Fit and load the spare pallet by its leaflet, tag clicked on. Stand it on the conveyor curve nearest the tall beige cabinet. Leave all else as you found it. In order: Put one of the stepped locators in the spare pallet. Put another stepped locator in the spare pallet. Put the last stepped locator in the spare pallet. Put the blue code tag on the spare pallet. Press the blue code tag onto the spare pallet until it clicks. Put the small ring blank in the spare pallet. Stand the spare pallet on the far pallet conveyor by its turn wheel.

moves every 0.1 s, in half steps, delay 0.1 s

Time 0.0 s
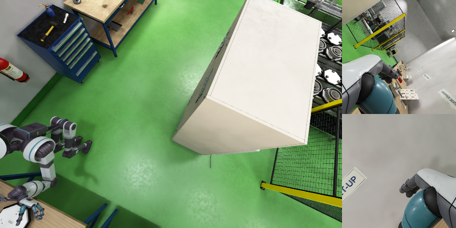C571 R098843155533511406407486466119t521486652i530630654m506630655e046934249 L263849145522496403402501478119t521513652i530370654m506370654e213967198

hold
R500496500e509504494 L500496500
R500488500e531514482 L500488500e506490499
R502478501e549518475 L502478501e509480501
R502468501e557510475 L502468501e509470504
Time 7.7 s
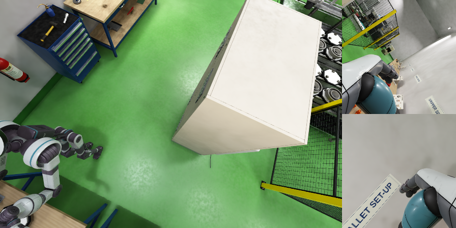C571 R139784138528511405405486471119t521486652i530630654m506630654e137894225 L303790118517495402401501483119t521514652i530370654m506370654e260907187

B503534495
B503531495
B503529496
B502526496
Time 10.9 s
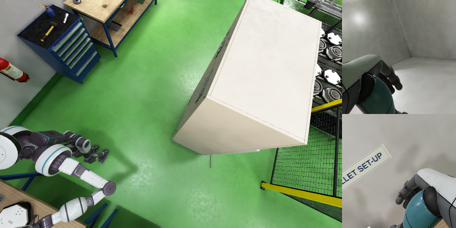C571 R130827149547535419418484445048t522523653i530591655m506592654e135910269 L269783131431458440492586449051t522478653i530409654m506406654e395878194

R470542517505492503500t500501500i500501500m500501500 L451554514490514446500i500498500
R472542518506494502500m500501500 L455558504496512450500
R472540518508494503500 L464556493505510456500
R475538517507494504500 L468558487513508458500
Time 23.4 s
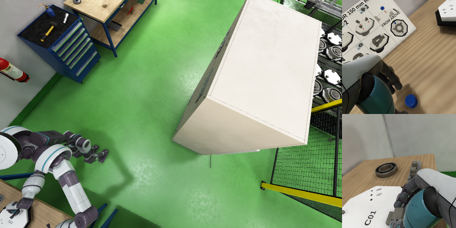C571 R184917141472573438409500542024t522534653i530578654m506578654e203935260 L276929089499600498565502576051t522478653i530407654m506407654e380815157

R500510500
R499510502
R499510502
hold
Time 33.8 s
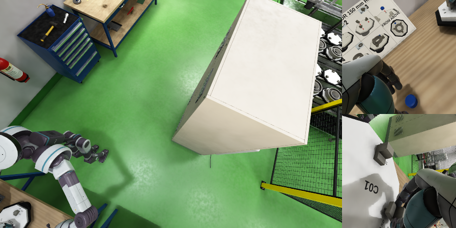C571 R185918104537577447582500557024t522536653i530580655m506580654e138882223 L276929089499600498565502576051t522478653i530407654m506407654e380815157

R497510501
R497510501
R496510502
R496508502
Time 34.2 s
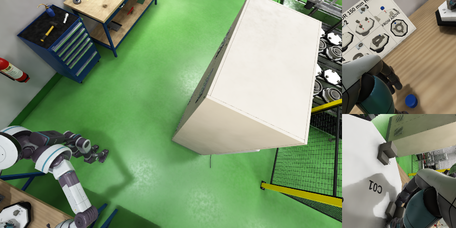C571 R185920104537576447582500557024t522536653i530580655m505580654e138883223 L276929089499600498565502576051t522478653i530407654m506407654e380815157

R494508501
hold
hold
hold
Rt502523493i500483495m501492497
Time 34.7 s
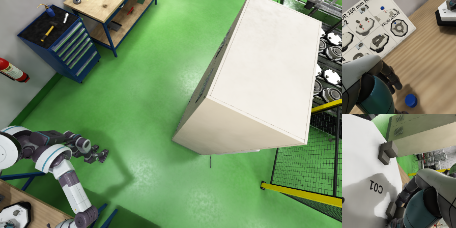C571 R185920104537576447582500557024t522536653i530580655m505581654e138883223 L276929089499600498565502576051t522478653i530407654m506407654e380815157

R496510500t501510498i500493498m500497499
Rt500499500i500501500m499500500
R494512501m500501500
hold
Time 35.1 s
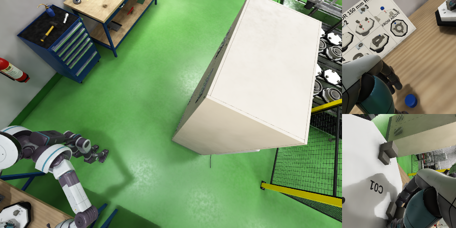C571 R185921104537576447582499557027t521534654i529581655m505582654e138883223 L276929089499600498565502576051t522478653i530407654m506407654e380815157

R496506502t501500500i501501500m501500500
R492482509t501498500i501502500m500502500e483490508
R484454518502502501500t501493499i501507500m500506499e470484517
R465438532511516490500t500490499i501509500m500509500e458490535
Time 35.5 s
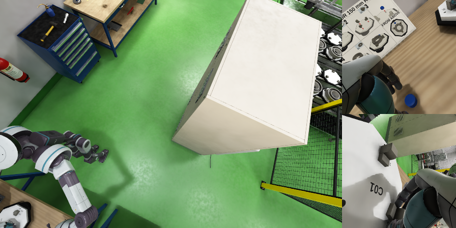C571 R184919105537577447582499557030t522533654i529583655m505584655e137883224 L276929089499600498565502576051t522478653i530407654m506407654e380815157

R452448550523532479500i500508500m500508500
R439470558533546471500t500496500i500504500m500504500
R436482556537552469500m500501500
R434494555539554465500
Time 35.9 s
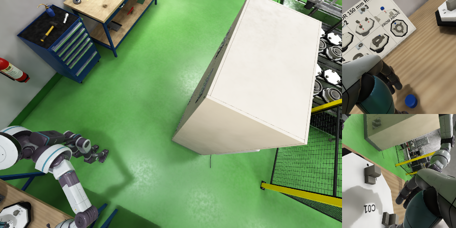C571 R174909115535580452592480533048t521524653i530592655m505592654e128884235 L276929089499600498565502576051t522478653i530407654m506407654e381815157

R435496553539554465500
R434496555539554465500e462514597
R434496555538554467500e461506601
R433500557536554466500e465504606
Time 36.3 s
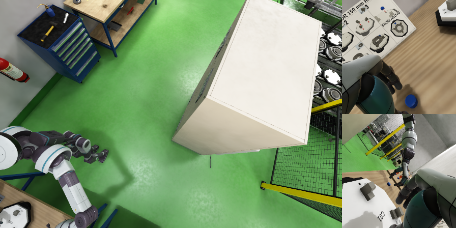C571 R162908125536584460591458494048t521524653i530592655m505592654e121888253 L276929089499600498565502576051t522478653i530407654m506407654e381815157

R432504558537554464500e470502606
R432508558537554464500e469494608
R432510558538554467500
R432514558538554467500
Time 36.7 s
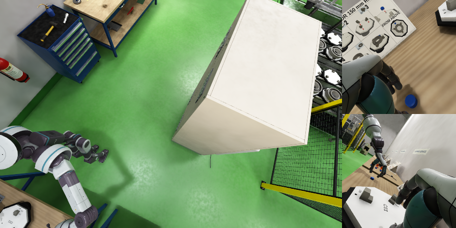C571 R148908137542585468568447449048t521524653i530592655m505592654e113887274 L276929089499600498565502576051t522478653i530407654m506407654e381815157

R431514560538554467500
R430518562538554467500
R430520562537554469500e470442599
R431524563537554469500e469430592
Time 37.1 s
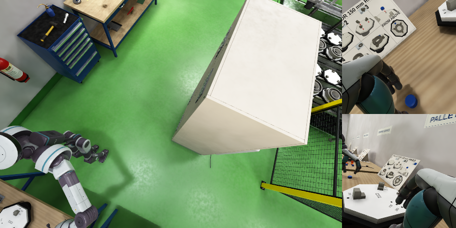C571 R133911151551582474524457413048t521524653i530592655m505592654e107880296 L276929089499600498565502576051t522478653i530407654m506407654e381815157

R431524563537554469500e470422583
R432524561537554469500e474416574
R433526559537552469500e477416561
R440520552532546473500e481422547
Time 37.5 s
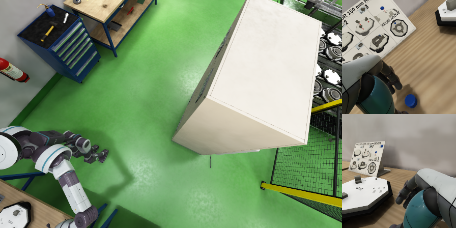C571 R119916164559576473480482404048t522524653i530592655m505592654e101865313 L276929089499600498565502576051t522478653i530407654m506407654e380815157

R454518542526536478500
R475508524514520490500
R490502508
hold
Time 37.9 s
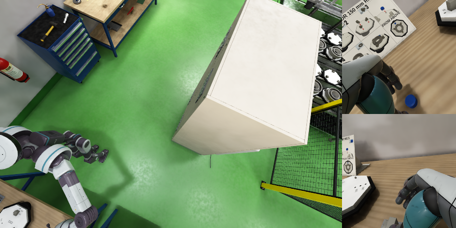C571 R111918171563572471459500409048t522524653i530592655m505592654e099853320 L276929089499600498565502576051t522478653i530407654m506407654e380815157

R500500500502500501500
R500500500
R500500500500500500500
hold
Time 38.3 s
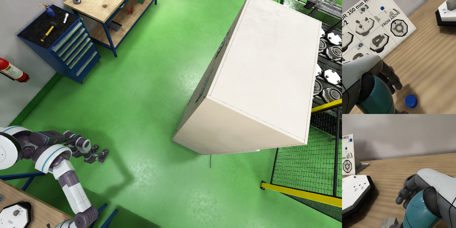C571 R111918171562573472459500409048t522524653i530592655m505592654e098852320 L276929089499600498565502576051t522478653i530407654m506407654e380815157

hold
R509516497t500501500i500498500m500499500
R519532493500502500500t500505500i500495500m500495500
R525544490i500495500
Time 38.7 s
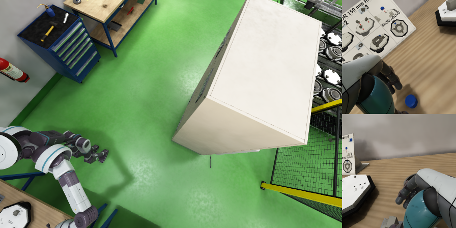C571 R112921171562573472459500409046t522525653i530591655m505592654e099853320 L276929089499600498565502576051t522478653i530407654m506407654e380815157

R526542488500504500500i500495500m500495500 L500500500
R523538491t500503500i500495500m500495500
R520528491t500503500i500495500m500495500
R510514495t500503500i500495500m500495500
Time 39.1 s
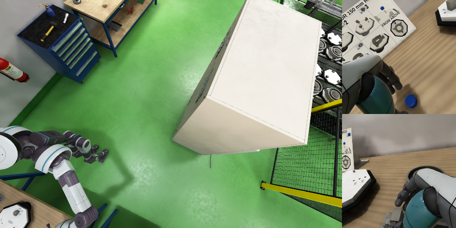C571 R117929169562573470457500410035t522529653i530584655m505585654e100858318 L276929089499600498565502576051t522478653i530407654m506407654e380815157

Rt500503500i500495500m500495500
Rt500503500i500494500m500495500
Rt499500500i500497500m500495500
Rt500505499i500496499m500499499
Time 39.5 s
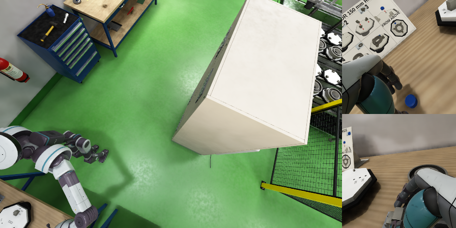C571 R118930168562573470457500410027t522531653i530579655m505579655e100859317 L276929089499600498565502576051t522478653i530407654m506407654e380815157

Rt501516496i500491497m501497498
Rt502526493i500485495m501494497
R500500500t502526492i500484494m501493497
Rt502526492i499482494m500491497
hold
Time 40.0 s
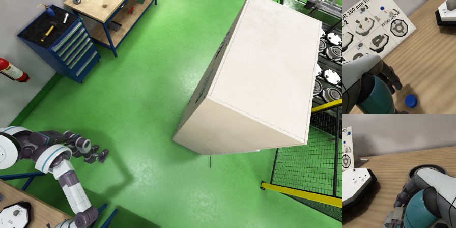C571 R118930168562573470457500410024t522534653i530578655m506579654e100859317 L276929089499600498565502576051t522478653i530407654m506407654e380815157

hold
Rt503526492
R500486500
R500458500
